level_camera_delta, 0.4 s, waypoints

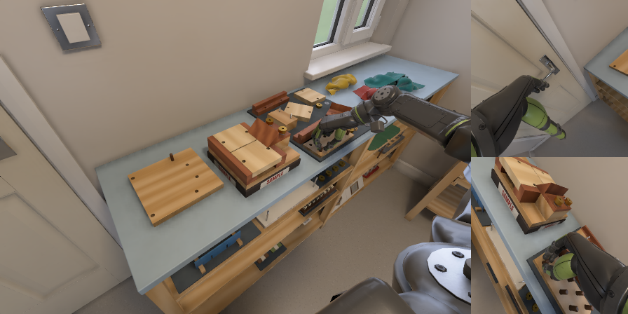R 297 472 552, -6 100 3, -92 -6 40, 6, tips 15 37 124, 24 57 125, 6 59 124, -10 40 65, -21 39 59. L -499 195 180, 0 100 0, 45 0 -89, 96, tips 15 12 123, 21 -106 124, 4 -106 125, -13 -107 122, -28 -104 102. Base. Camera 513, 0 69 73, 100 0 0

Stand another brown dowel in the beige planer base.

R500500500500500500496t500502499i500499500m500498500r500500497l500500498 L500500500500500500500 B500500500
